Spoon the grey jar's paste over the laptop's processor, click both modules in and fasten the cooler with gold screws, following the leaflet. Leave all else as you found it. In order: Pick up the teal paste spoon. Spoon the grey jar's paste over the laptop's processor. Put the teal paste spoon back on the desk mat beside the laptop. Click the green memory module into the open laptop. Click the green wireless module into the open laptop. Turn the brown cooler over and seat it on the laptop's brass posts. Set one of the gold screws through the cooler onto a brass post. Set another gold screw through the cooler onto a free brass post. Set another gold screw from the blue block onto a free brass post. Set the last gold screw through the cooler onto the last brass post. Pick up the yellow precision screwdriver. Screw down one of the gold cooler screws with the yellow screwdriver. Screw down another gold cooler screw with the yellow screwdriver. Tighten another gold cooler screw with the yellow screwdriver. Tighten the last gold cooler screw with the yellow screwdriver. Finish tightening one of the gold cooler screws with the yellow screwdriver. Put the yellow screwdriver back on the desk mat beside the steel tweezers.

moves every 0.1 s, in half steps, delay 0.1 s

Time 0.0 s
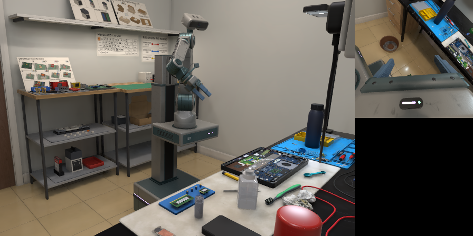C513 R546555604574567493518469407110e520479687

hold
R500496500
R500484500e500484500
R500470500e499468498
R499456498e500458500
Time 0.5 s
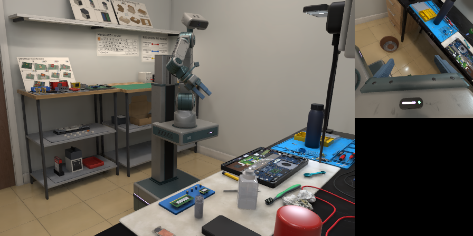C513 R546552605574567493518469407110e520478687

R500448500e501458504
R500448500e501458504
R500454500e501458502
R500460500e500458500
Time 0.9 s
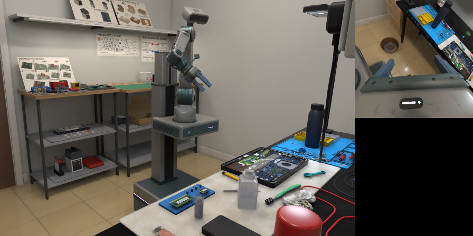C513 R546542604574567493518469407110e520469688

R500460500e499458498
R500460500e500458500
R500458500e500458500
R500458500e500458500
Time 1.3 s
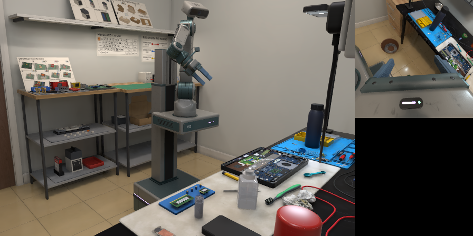C513 R546533604574567493518469407110e520460688

R500460500e500458500
R500468500e499458496
R500480500e500466493
hold
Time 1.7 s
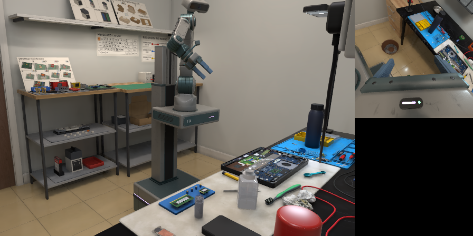C513 R546526604574567493518469407110e520451687

hold
hold
hold
hold
B500500498
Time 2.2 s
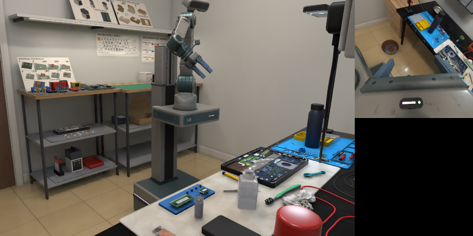C513 R546525604574567493518469407110e520449687

B500500493
B500500484
B500500473
B500500464
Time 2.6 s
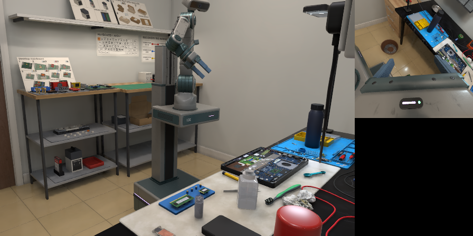C513 R543525603574567491516469406110e520449687

B500500456
B500500449
B500500441
R497500499 B500500435
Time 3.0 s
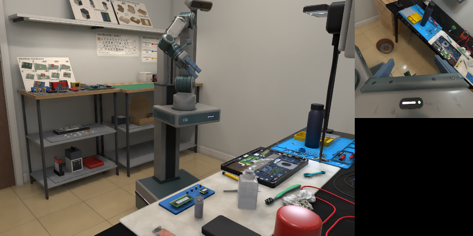C513 R531525600572567481503469405110e520449685

B500500429
B500500425
B500500420
B500500417
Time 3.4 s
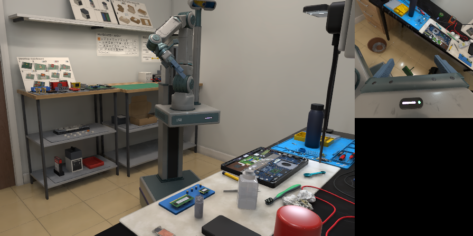C513 R512525598567567466483469406110e518449684

B500500415
B500500415
B500500415
B500500416
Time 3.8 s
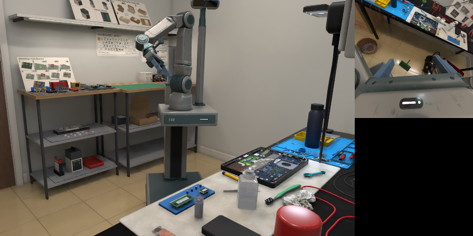C513 R489525600556567451461469413110e516449682

B500500418
B500500421
B500500426
B500500431
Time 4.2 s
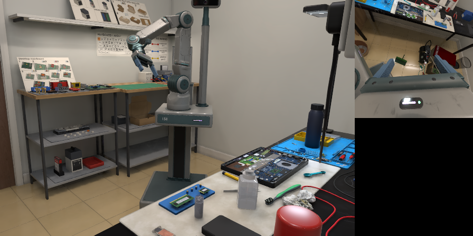C513 R468525608543567439441469425110e514449681

B500500437
B500500444
B500500452
B500500460
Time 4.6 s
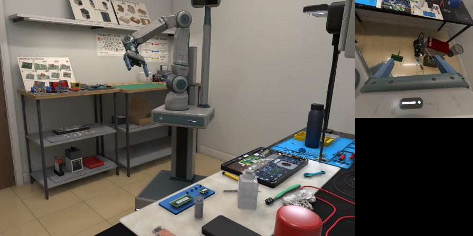C513 R454525617532567432429469437110e512449681

R502500499 B500500468
B500500478
B500500487
hold
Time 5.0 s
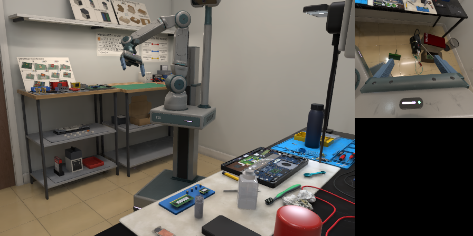C513 R449525622526567430424469443110e512449681

hold
hold
B500500498
B500500490
B500500476
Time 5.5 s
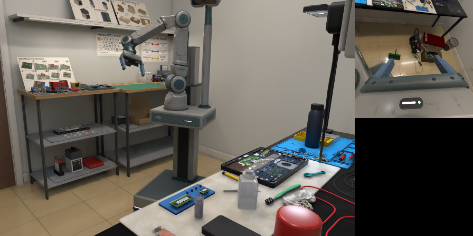C513 R448525622525567430423469443110e511449681

B500500461
R498500501 B500500447
B500500437
B500500429
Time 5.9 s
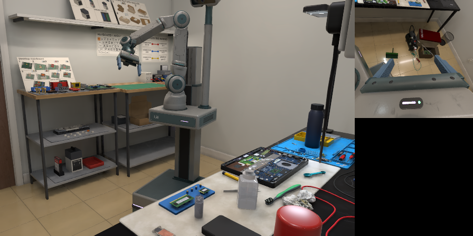C513 R442525629518567428418469451110e510449681

B500500425
B500500424
B500500425
B500500430
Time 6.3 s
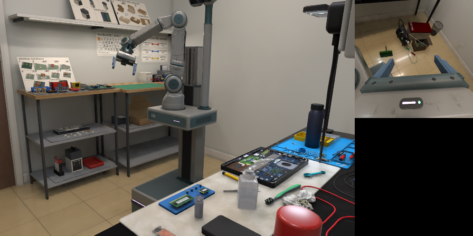C513 R429525647501567425409469472110e508449681

B500500438
B500500449
B500500462
B500500476
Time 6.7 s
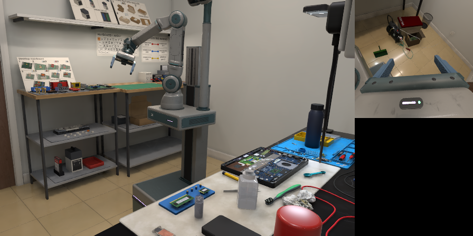C513 R423525662488567426406469488110e506449682

hold
R502500499
hold
hold
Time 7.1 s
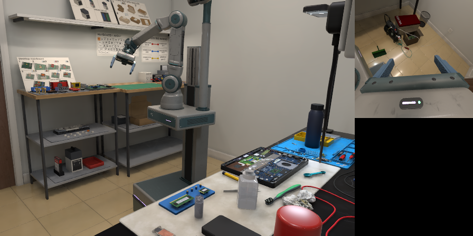C513 R422525665485567427405469491110e506449682

hold
hold
B501500500
B506500500
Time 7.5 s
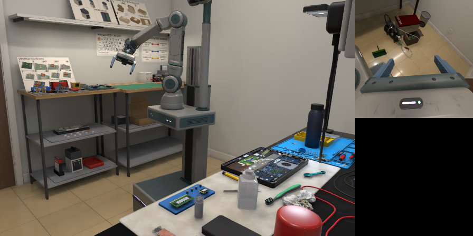C513 R422525664486567427405469491110e506449682

B515500499
B526500499
B536500499
B545500499
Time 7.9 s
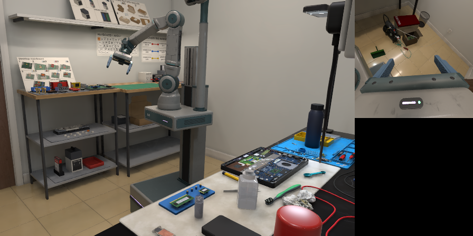C513 R416525660485567427405469491110e502449678

B553500499
B560500499
B565500499
B568500499
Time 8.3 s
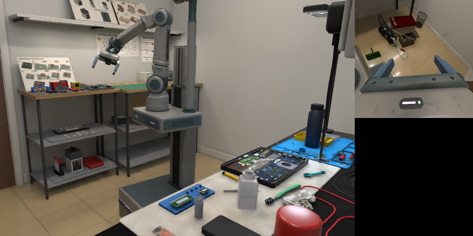C513 R397525647485567427405469491110e484449666

B569500499
B569500499
B568500499
B565500500
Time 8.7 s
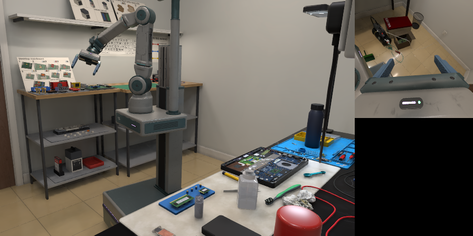C513 R373525630485567427405469491110e460449649

B561500500
B554500500
B546500499
B537500499
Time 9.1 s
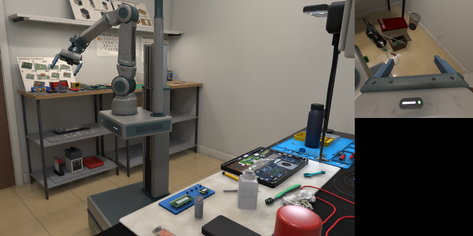C513 R352526616485567427405470491110e439449634

B528500499
B518500500
hold
B501500504
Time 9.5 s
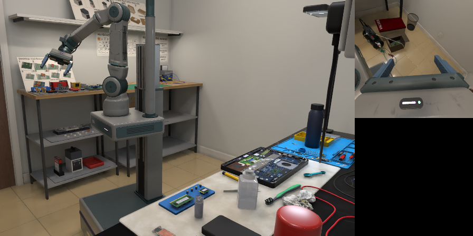C513 R344526610485567427405470491110e429449627

B499500511
B500500520
B500500528
B500500536
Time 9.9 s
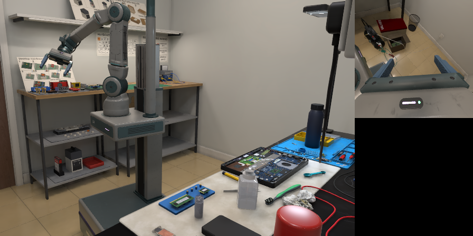C513 R345525608487567427405469489110e429449627

R502500499 B500500543
B500500549
B500500555
B500500561
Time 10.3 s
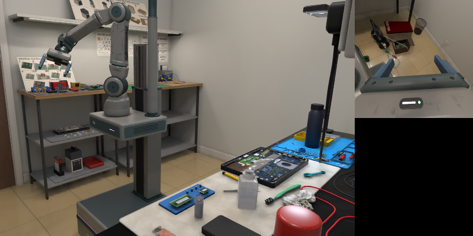C513 R349525597496567426407469478110e430449626

B500500566
R499500498 B500500571
B500500576
B500500580
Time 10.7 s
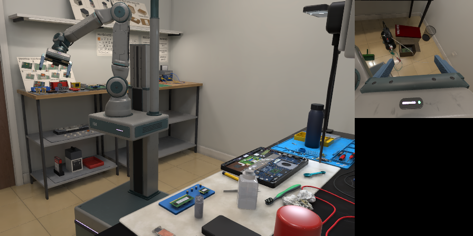C513 R359525580512567426414469458110e432449626

B500500582
B500500584
B500500586
B500500588
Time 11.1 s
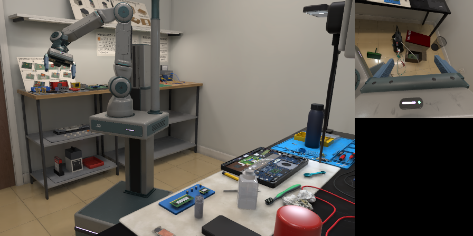C513 R375525564529567431427469439110e434449626

B500500588
B500500587
B500500584
B500500582
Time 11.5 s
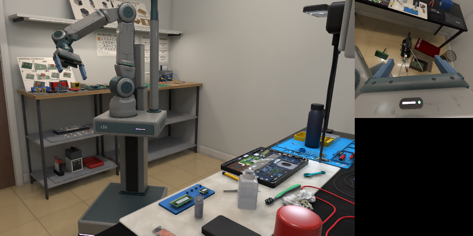C513 R395525551546567441444469423110e437449626

B500500579
B500500576
B500500572
B500500567
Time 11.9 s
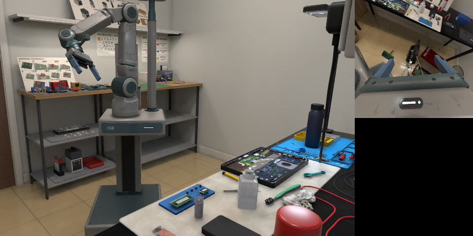C513 R415525545558567453463469412110e439449627

B500500561
B500500554
B500500548
B500500541
